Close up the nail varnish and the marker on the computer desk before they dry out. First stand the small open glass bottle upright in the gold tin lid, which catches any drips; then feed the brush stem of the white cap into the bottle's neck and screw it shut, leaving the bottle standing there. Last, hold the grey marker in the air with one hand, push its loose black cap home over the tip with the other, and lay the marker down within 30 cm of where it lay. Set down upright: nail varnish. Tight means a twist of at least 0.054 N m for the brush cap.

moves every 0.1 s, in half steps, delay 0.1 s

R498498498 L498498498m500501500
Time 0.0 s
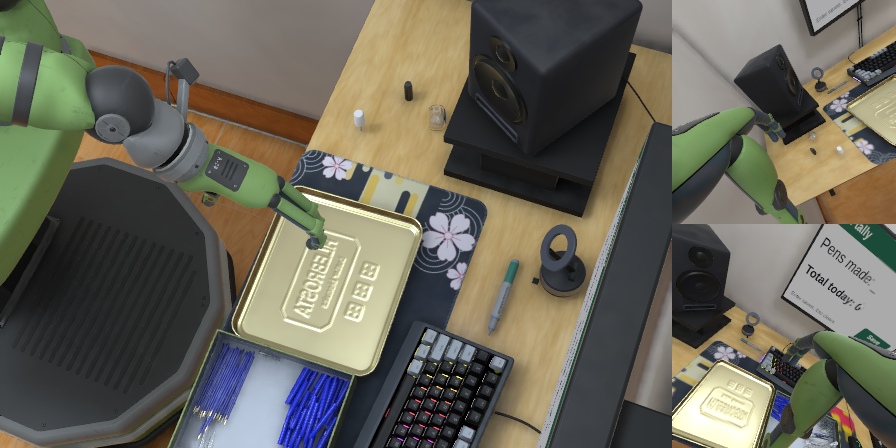C566 R449749364500600500592500462118t515472641i523610644m506610644e336657374 L465757465500600500408500538118t515527641i523390644m506390644e361656497

L503504493500506498500t500495502i500506500m500506500
L514516484502518498500t500489502i500512500m500512500
L526532474501530496500t500489502i500512500m500512500
L537544464501542494500t500492503i500512500m500512500
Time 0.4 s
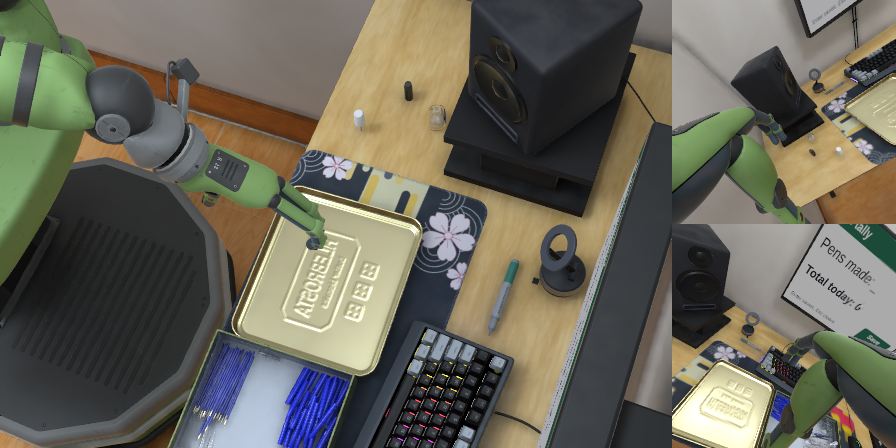C566 R449749364500600500592500462118t515472641i523610644m506610644e336658374 L467759463501600500411501545102t515518643i523401644m506401644e365657497

L544552457501550494500t500490500i500512500m500512500
L552556452501556492500i500512500m500512500
L553562450501560492500t500495498i500512500m500512500
L555564449501562492500t500495500i500510500m500510500
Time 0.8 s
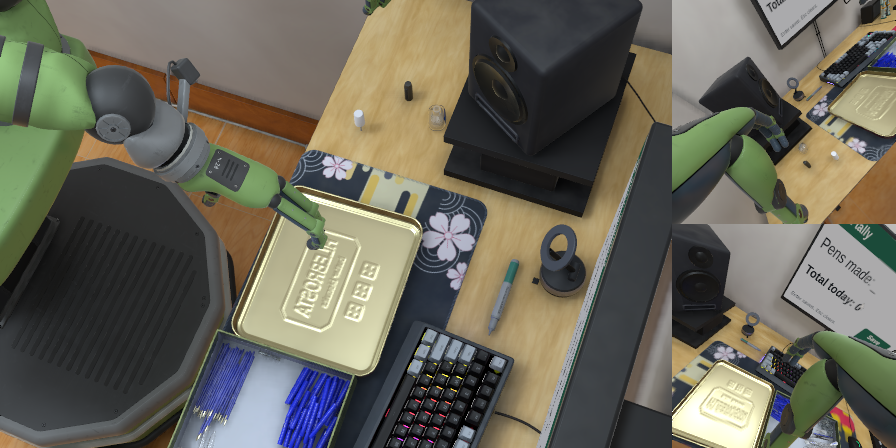C566 R449749364500600500592500462118t515472641i523610644m506610644e336657374 L476768456504600500428503569079t515510646i523415644m506415644e381660495

L557564447501562490500t500493499i500505500m500505500
L557564447501562490500t500490499i500503500m500503500
L555566449501562490500t500493500
L554568452501562492500
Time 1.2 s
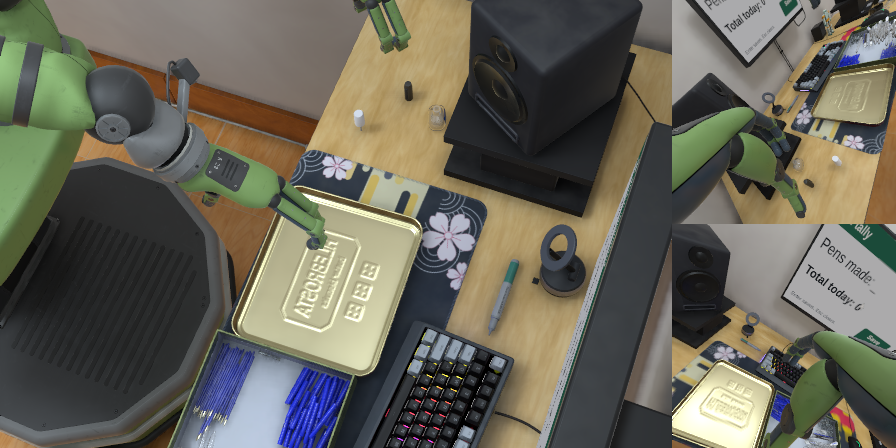C566 R449749364500600500592500462118t515472641i523610644m506610644e336657374 L485779448509600499457505590065t515501645i523421644m506421644e399669493

L552570454501562492500t500499500
L550574458501562492500t500497501i500503500m500502500
L549578462501560492500t499499500i500501500m500501500
L546586469501558492500t500497501i500501500
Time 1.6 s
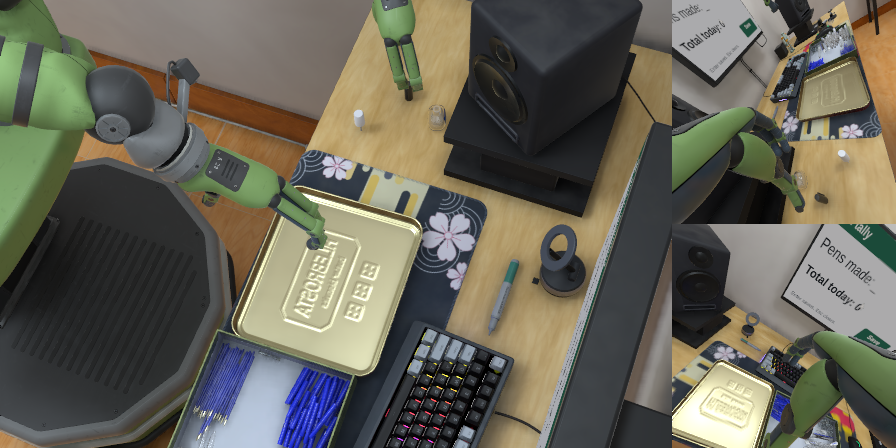C566 R449749364500600500592500462118t515472641i523610644m506610644e336657374 L494791440512599496491505599059t515497646i523423644m506423644e416681492

L539586478501548494500t500499500i500499500m500499500
L532576483499530496500i500499500
L521558489500514498500
L511534494
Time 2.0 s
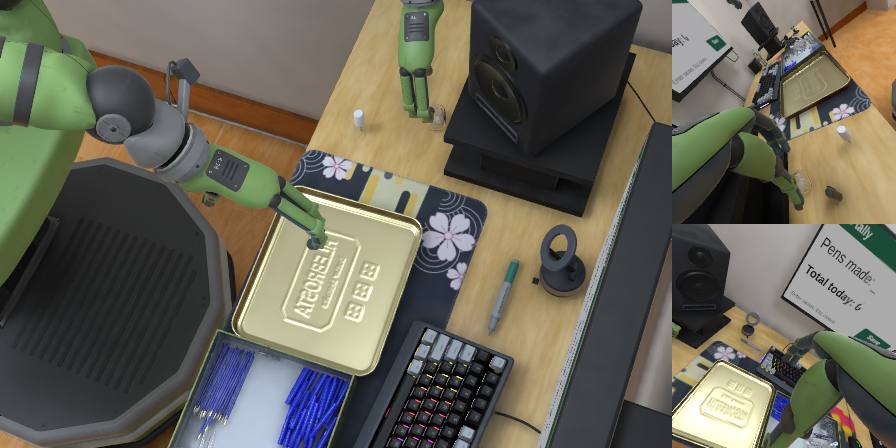C566 R449749364500600500592500462118t515472641i523610644m506610644e336657374 L501805437513599493512505599059t515496646i523422644m506422644e428694490

hold
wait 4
L496496499
L496494499
hold
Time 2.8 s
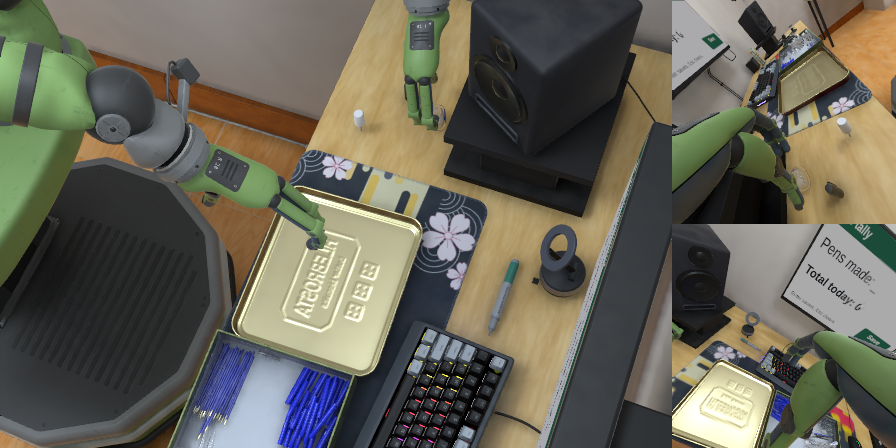C566 R449749364500600500592500462118t515472641i523610644m506610644e336657374 L501807437513599493512505599059t515496646i523422644m506422644e429696490

hold
hold
L502516498
L506536497
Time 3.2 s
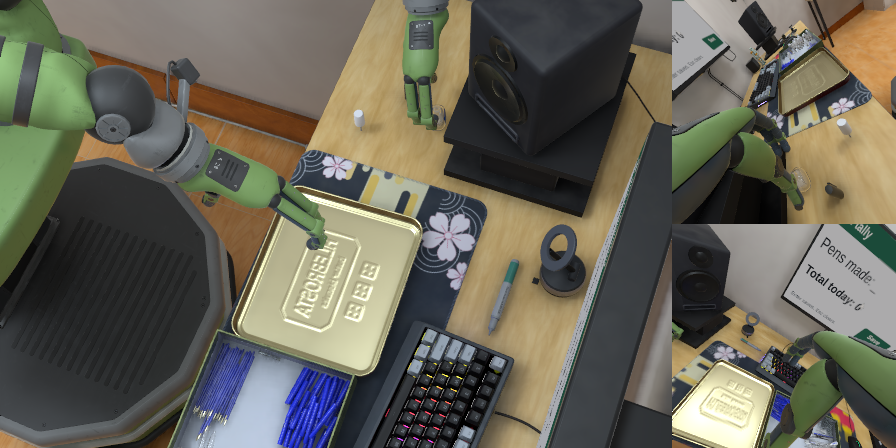C566 R449749364500600500592500462118t515472641i523610644m506610644e336657374 L501807437513599493512505599059t515496646i523422644m506422644e429696490

L508556497
L510562497
L510552497
L506538497
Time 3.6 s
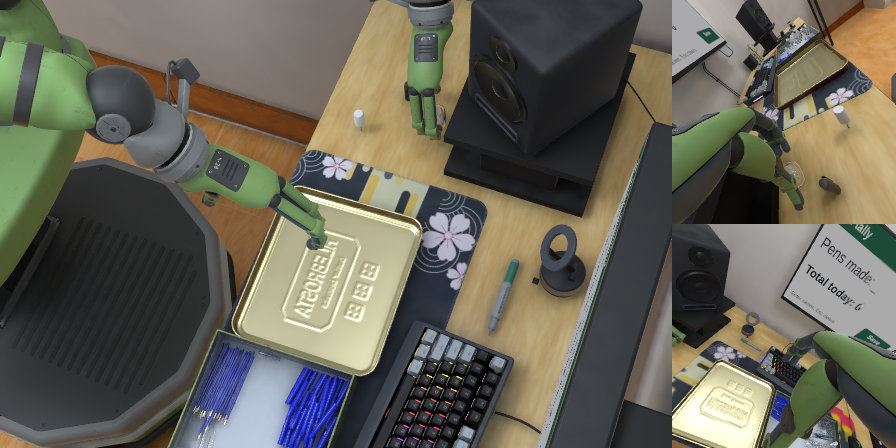C566 R449749364500600500592500462118t515472641i523610644m506610644e336657374 L503816436513599493512505599059t515496646i523422644m506422644e433702490

L502522498
L500508500
hold
Lt500498500i500503500m500503500
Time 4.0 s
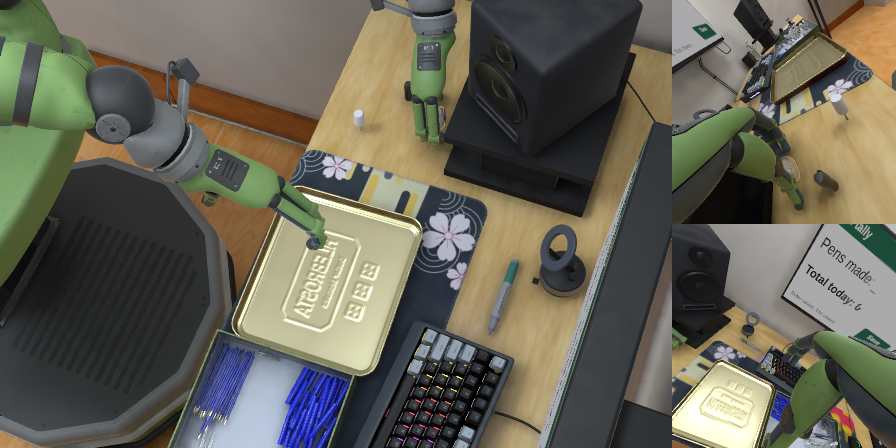C566 R449749364500600500592500462118t515472641i523610644m506610644e336657374 L504819436513599493512505599059t515496646i523422644m506422644e435705490

Lt500492501i500509500m500508500
Lt500488501i500512500m500512500
Lt500488501i500512500m500512500
Lt500489500i500505500m500505500
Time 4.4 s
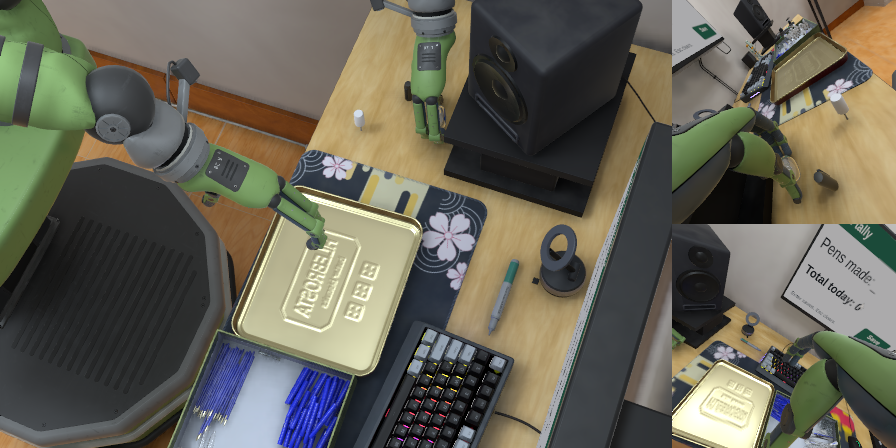C566 R449749364500600500592500462118t515472641i523610644m506610644e336657374 L504819436513599493512505599038t515486646i523433644m506433644e435705490

Lt499500500i500501500m500500499
Lt500496501i499504499m500501499
Lt500493501i499508497m500505498
Lt501488501i499509497
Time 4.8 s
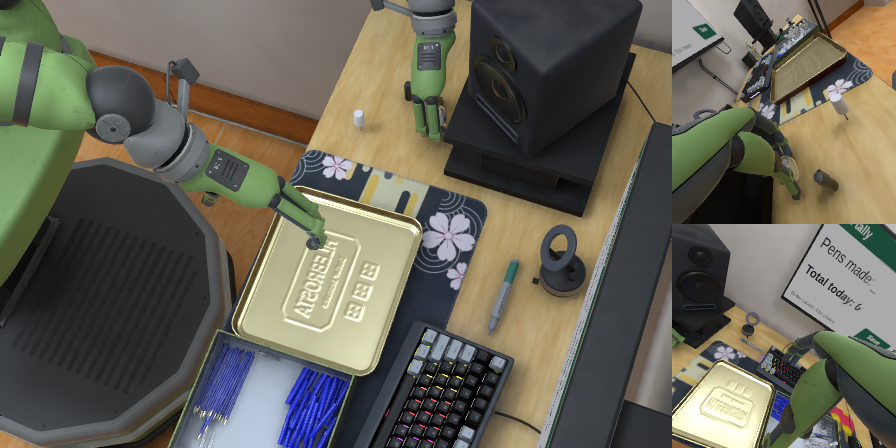C566 R449749364500600500592500462118t515472641i523610644m506610644e336657374 L504819436513599493512505599036t515485647i523434644m506433644e435705490

hold
Lt501488501m500504499
Li499508498
hold
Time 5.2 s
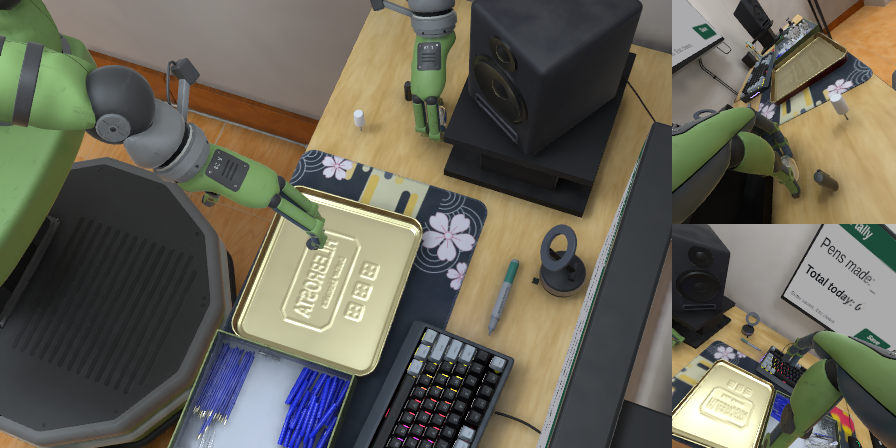C566 R449749364500600500592500462118t515472641i523610644m506610644e336657374 L504819436513599493512505599034t515483647i523435644m506434644e435705490

Lt501490500m500505498
hold
R501508496506498499500t500505502i500495500m500494500 L498486500496500501500
R510522488514492496500t500511502i500489500m500489500 L496464503492500501500
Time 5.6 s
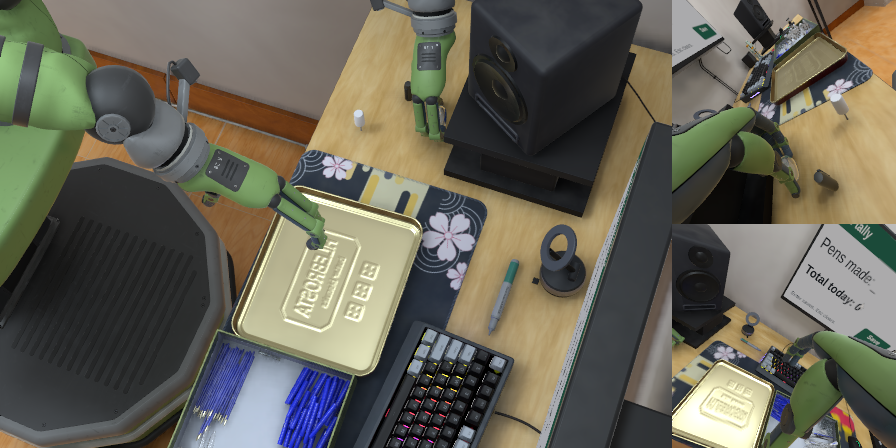C566 R450749364500600500592500462118t515473641i523609644m506609644e336657374 L504819436513599493512506599034t515483647i523435644m506434644e434705490

R521538479523488495500t500511502i500488500m500488500 L492440501488500500500
R528548474529484494500t500509503i500488500m500488500e544508402 L486420498486500500500
R532552471533482493500t500510501i500488500m500488500e550514389 L481410495488498500500
R532552471533482491500t500509500i500488500m500488500e551520381 L474412488488496502500
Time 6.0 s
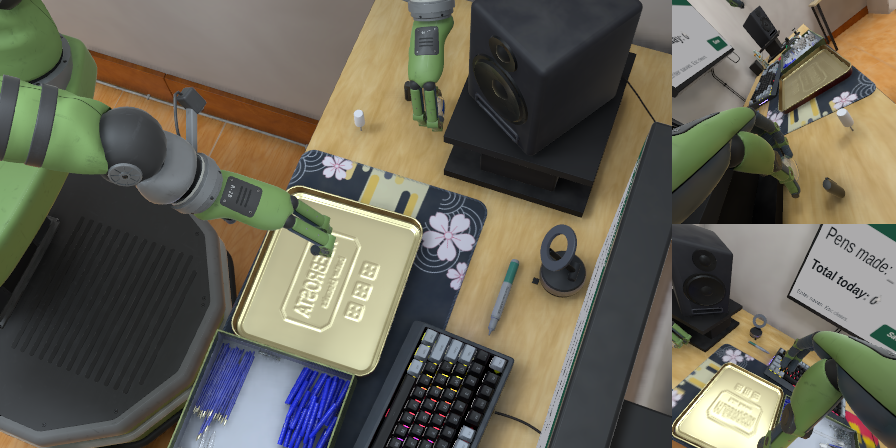C566 R454756362501599514595503469092t515486645i523593644m506593644e342658360 L502808436513598486512513598034t515483647i523435644m506434644e430699494

R530548471533484491500t500505498i500488500m500488500e549526378 L468426474492492501500
R528546472531484491500t500502499i500488500m500488500e544534376 L460442461492488501500
R528544474529484492500t500501497i500488500m500488500e544542376 L455452454494486501500
R528544474529484492500t500507499i500495500m500495500e542550375 L452462450494484501500
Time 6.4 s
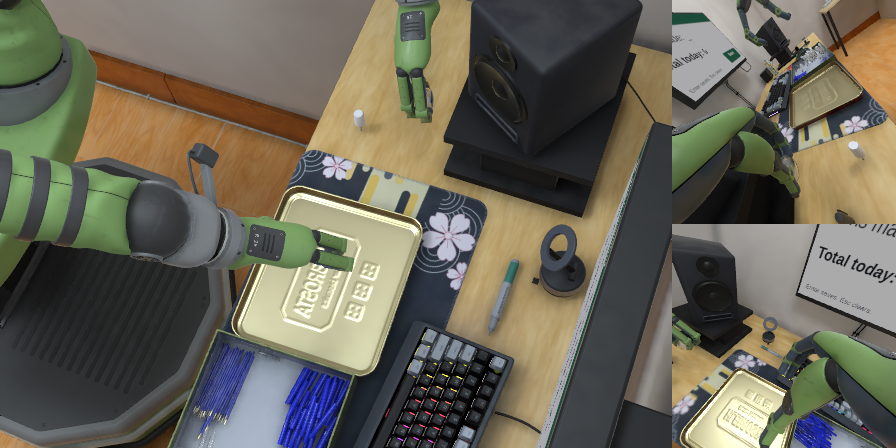C566 R459765359503595531598504479072t515491644i523577644m506578644e350663342 L497798431513597482506517598034t515483647i523435644m506434644e424691495

R529546476529484492500t500509501i500496500m500496500e542558373 L449474445496484501500
R528548474531486491500t500511502e542570373 L447486439496484501500
R530548473531486491500t500512502e542578375 L444492435496484501500
R534556473535482491500t500504501i500496499m500498499e546598372 L436496424498482500500t502490501
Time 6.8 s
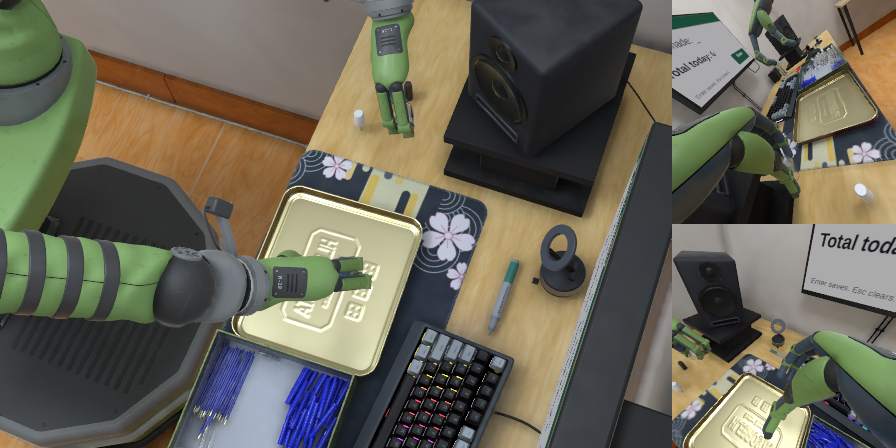C566 R464772355503589546599503488056t515502645i523574644m506574644e356673322 L489795421515597481497519598034t515483647i523435644m506434644e420686495

R538568472541478490500i500499500m500499500e553624367 L426496412500478500500
R539584476547476489500t500503500i500501500e557652362 L416500397504474499500
R534596487551474488500t500510501i499496499m500498499e557678366 L408500386506470501500
R523602505555472486500t500501500i500501500m500501500e551694381 L404506381510468502500
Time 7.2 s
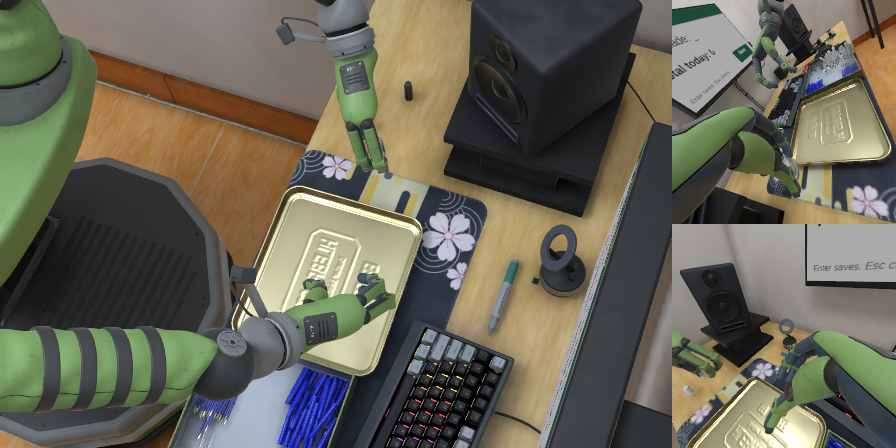C566 R470784353500576565600499501050t515507646i523572643m506572643e365694302 L477795406517597485483518597034t516483647i523435644m506434644e417683493

R506604525557472486500t500501500e544700402 L402520381513466504500e539534478
R493592535553474486500e534688426 L412546394515468504500
R487572538543480490500e526652454 L431584419517474506500
R490550530529486492500 L458602448515480504500
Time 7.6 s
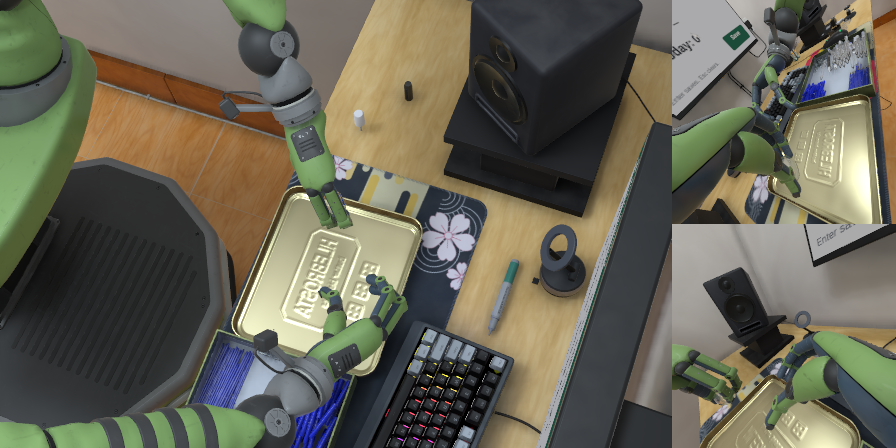C566 R470799358493555583598490515050t515508646i523573644m506574644e371723288 L463802389516599496466510594034t516483647i523435644m506434644e426690488

R493526519518492495500 L478596471
R495512509 L490572489
L496546499
L498526500
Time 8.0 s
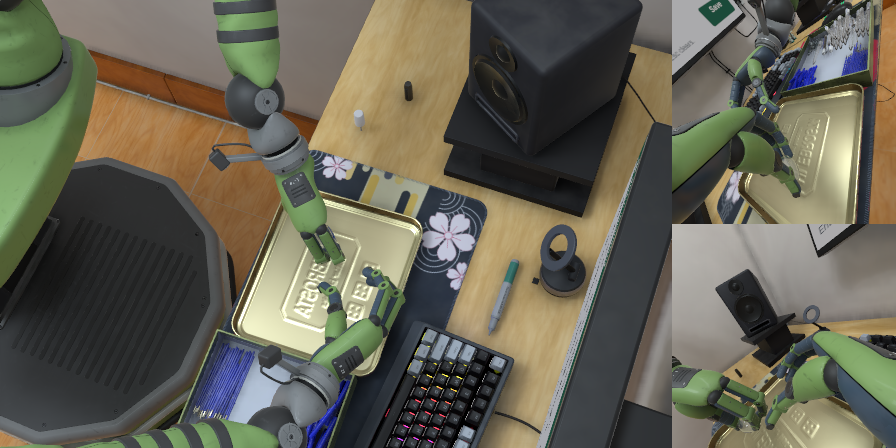C566 R470802361491548587598487518050t515508646i523573644m506574644e372731287 L460815385515599501461505592034t516483647i523435644m506434644e435703485

L498516500
Le508516503
hold
hold
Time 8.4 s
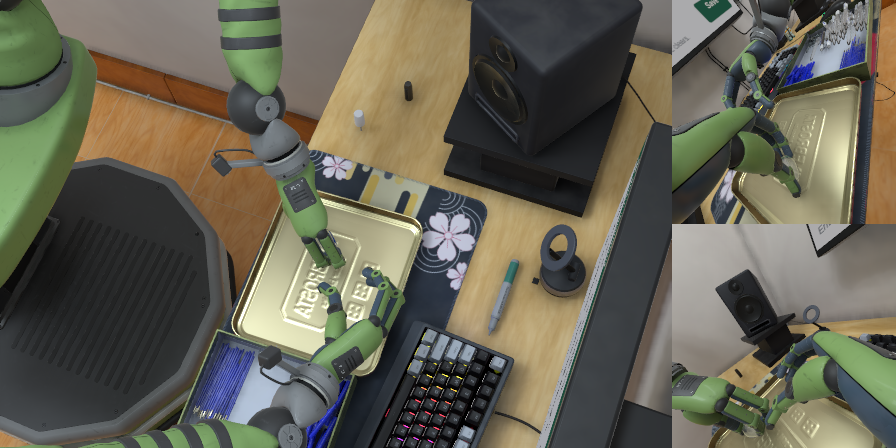C566 R470802361491548587598487518050t515508646i523573644m506574644e373731287 L460818385515599501461505592034t516483647i523435644m506434644e436706485

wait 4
R496496503
hold
hold
hold
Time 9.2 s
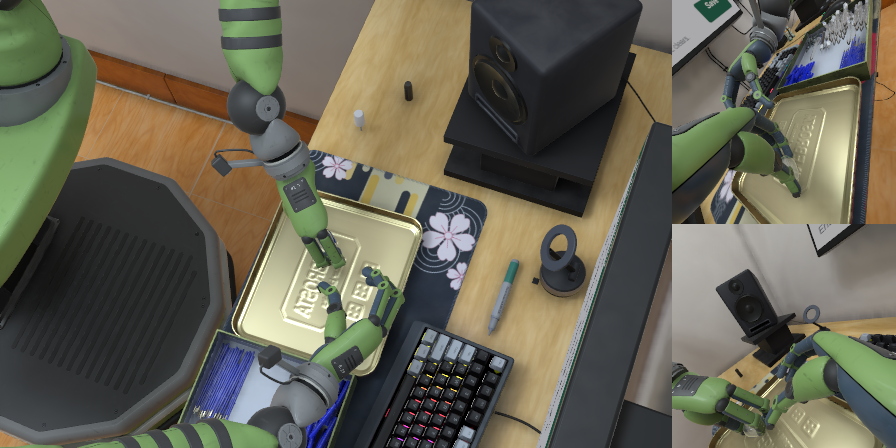C566 R469802361491548587598487518050t515508646i523573644m506574644e372731287 L460818385515599501461505592034t516483647i523435644m506434644e436706486

L500502500
L500504500t500493500i499506498m500503499
Lt500498500i500502499m500501500
Lt500501500i500499500m500499500
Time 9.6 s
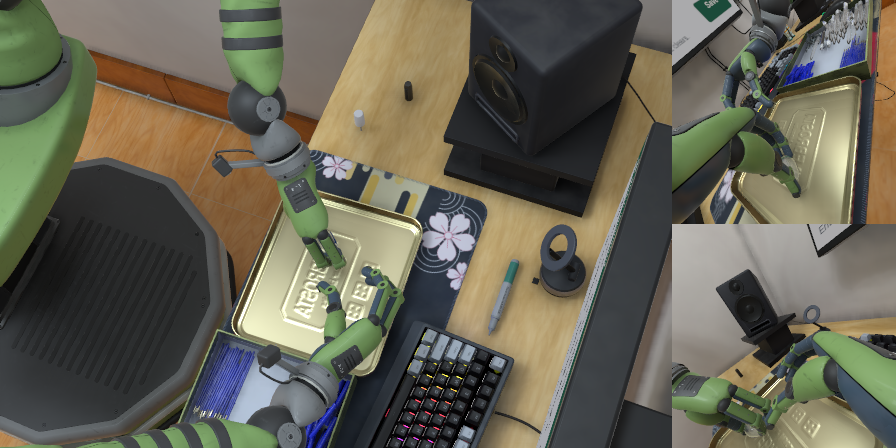C566 R469802361491548587598487518050t515508646i523573644m506574644e372730287 L460818385515599500461506592035t515484647i523435644m506434644e437707485

Li500499500
Lt500501500i500498500m500498500
Lt500502500i500498500m500497500
Lt500506500i500493500m500494500
Lt500510499i500491500m500493500
